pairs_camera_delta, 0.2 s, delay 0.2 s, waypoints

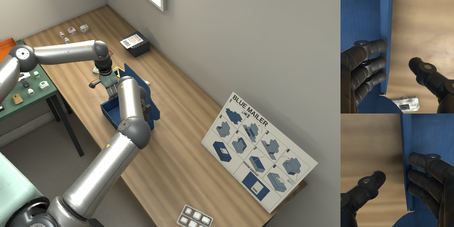R -131 67 1341, -1 59 81, -61 -64 46, 29, tips 0 -24 145, 23 22 146, 0 22 146, -23 22 146. L -290 -100 1461, 2 61 79, -62 -61 49, 28, tips 0 24 145, 23 -21 146, 0 -21 146, -23 -21 146. Base. Camera 1200, 0 -60 -80

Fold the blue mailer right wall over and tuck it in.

R: position x=+1 y=+11 z=+11 rotation rx=-1.3 ry=+0.4 rz=-0.3 grip=+4 thumb thumb_x=+0 thumb_y=+0 thumb_z=+0 index index_x=+0 index_y=+3 index_z=+2 middle middle_x=+0 middle_y=+3 middle_z=+2 ring ring_x=+0 ring_y=+1 ring_z=+2 | L: position x=-2 y=+8 z=+12 rotation rx=+0.5 ry=-0.8 rz=+0.7 grip=+6 thumb thumb_x=+0 thumb_y=-1 thumb_z=+0 index index_x=+0 index_y=-4 index_z=+2 middle middle_x=+0 middle_y=-6 middle_z=+3 ring ring_x=+0 ring_y=-5 ring_z=+3 | base forward=+0 left=+0 turn_left=+0.0
